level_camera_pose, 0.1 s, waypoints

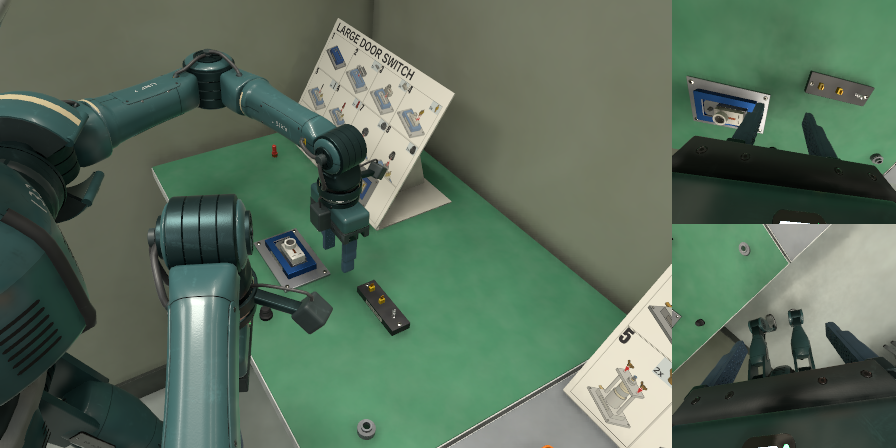R -98 493 316, 0 100 0, 6 0 -100, 110. L 10 643 671, 0 100 0, 50 0 -87, 54. Base. Camera 721, 1 65 76, 100 -1 0
R475623329500600500506500400110 L502661418500600500550500413054 B500500500

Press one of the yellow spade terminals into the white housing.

L514664411500600500550500413054
